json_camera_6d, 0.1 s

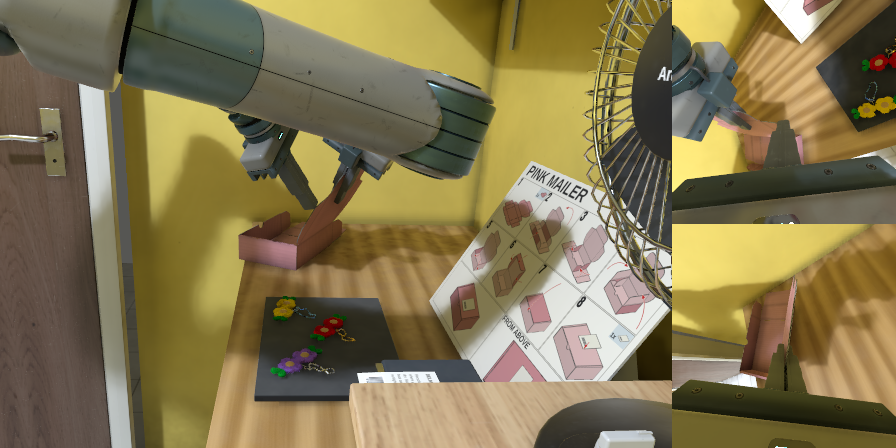R 3 -59 1090, -29 59 76, 79 59 -16, 2. L -50 -41 978, 40 66 64, -28 75 -60, 0. Base. Camera 416, 5 -95 -30
{"right": {"position": [0.003, -0.059, 1.090], "rotation": [0.537, -0.555, 0.636, 0.793, 0.589, -0.156], "gripper": 0.002}, "left": {"position": [-0.050, -0.041, 0.978], "rotation": [0.873, -0.067, -0.483, -0.276, 0.749, -0.602], "gripper": 0.000}, "base": [0.000, 0.000, 0.000]}

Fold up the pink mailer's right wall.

{"right": {"position": [0.002, -0.056, 1.092], "rotation": [0.532, -0.561, 0.634, 0.799, 0.581, -0.156], "gripper": 0.000}, "left": {"position": [-0.033, -0.021, 0.971], "rotation": [0.858, -0.094, -0.505, -0.243, 0.792, -0.560], "gripper": 0.000}, "base": [0.000, 0.000, 0.000]}
